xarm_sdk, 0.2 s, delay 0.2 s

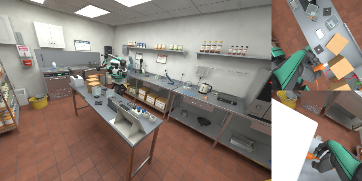R 444 -663 914, 19 28 -94, -32 -89 -33, 17, tips 14 29 124, 24 66 125, 6 56 126, -10 40 66, -22 39 60. L 363 -22 1349, 7 -71 -70, -6 -71 70, 16, tips 16 -30 124, 25 -61 126, 7 -62 125, -10 -43 56, -22 -42 51. Base. Camera 1564 1535 1679, -77 -50 -38, -57 81 9
right.set_servo_cartesian([444.1, -663.1, 913.7, -160.8, -4.7, -21.3])
right.set_gripper_position(150)
right.move_thumb(14.5, 28.9, 124.3)
right.move_index(23.8, 66.3, 125.3)
right.move_middle(6.4, 55.5, 125.7)
right.move_ring(-9.8, 40.3, 65.8)
right.move_little(-21.6, 39.2, 59.7)
left.set_servo_cartesian([362.8, -22.1, 1349.0, 135.0, -5.4, 0.3])
left.set_gripper_position(141)
left.move_thumb(16.0, -30.4, 124.2)
left.move_index(24.9, -60.9, 125.8)
left.move_middle(7.3, -61.9, 125.2)
left.move_ring(-10.4, -43.2, 56.0)
left.move_little(-22.0, -41.7, 50.7)
base.move(0.0, 0.0, 0.0)

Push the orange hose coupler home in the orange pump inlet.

right.set_servo_cartesian([444.5, -662.8, 913.8, -160.8, -4.7, -21.3])
right.set_gripper_position(115)
right.move_thumb(14.6, 28.2, 124.3)
right.move_index(23.8, 66.5, 125.4)
right.move_middle(6.4, 46.3, 125.5)
right.move_little(-21.4, 39.2, 59.8)
left.set_servo_cartesian([362.8, -21.9, 1349.1, 135.0, -5.3, 0.3])
left.set_gripper_position(9)
left.move_thumb(19.1, -57.6, 114.0)
left.move_index(22.4, -49.0, 121.9)
left.move_middle(5.8, -48.0, 118.3)
left.move_ring(-10.7, -42.7, 55.5)
left.move_little(-21.3, -40.8, 51.2)
base.move(0.0, 0.1, 0.0)
